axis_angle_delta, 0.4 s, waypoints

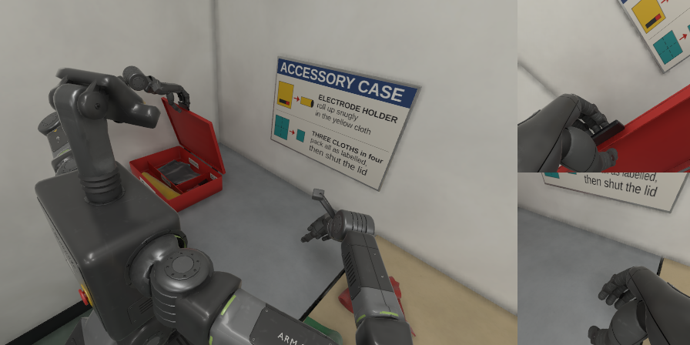R 427 -250 993, -18 52 -84, 98 12 -14, 40, tips 15 20 124, 21 74 126, 4 74 125, -13 75 122, -28 77 109. L 500 478 1176, 38 -1 -92, -92 3 -38, 26, tips 15 -26 124, 21 -67 126, 4 -67 125, -13 -68 122, -28 -70 109. Base. Camera -89 -469 1559, 64 53 -55, 67 -74 5

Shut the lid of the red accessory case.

right position: 0.0 0.0 0.0; rotation: 0.83 0.55 -0.09 0.1; gripper: 4.0; thumb: 0.0 0.0 0.0; index: 0.0 -0.1 0.0; middle: 0.0 0.0 0.0; ring: 0.0 0.0 0.0; little: 0.0 0.0 0.0
left position: -1.6 0.0 -0.3; rotation: -0.27 -0.87 -0.41 1.2; thumb: 0.0 0.0 0.0; index: 0.0 0.0 0.0; middle: 0.0 0.1 0.0; ring: 0.0 0.0 0.0; little: 0.0 0.1 0.0
base: 0.0 0.0 0.0
